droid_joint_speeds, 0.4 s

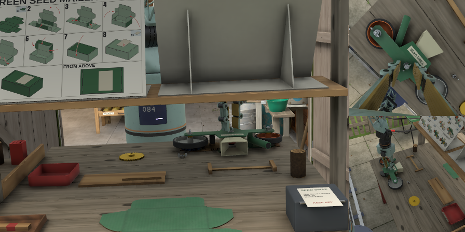R joints -30 41 124 -1 15 170, 570 314 942, 0 0 -100, 66 -75 0, 41. Torso joints 231. Camera 2398 171 1363, -98 -3 -21, -2 100 -5

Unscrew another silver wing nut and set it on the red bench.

[0.00, 0.00, 0.00, 0.00, 0.00, 0.01, 0.99, 0.000]
